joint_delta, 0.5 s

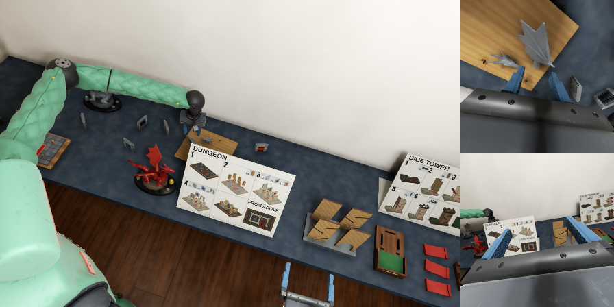R joints -16 46 43 137 -92 47 -17, 562 -482 1220, 87 49 -7, 49 -87 4, 110. L joints 83 45 -99 89 -95 76 -95, 852 278 881, 0 0 -100, -64 77 0, 50. Torso joints 719. Base. Camera 99 -441 2187, 49 32 -81, 68 -72 13

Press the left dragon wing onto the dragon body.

R500500500501499500501500 L478480483478466490502500 B500500500
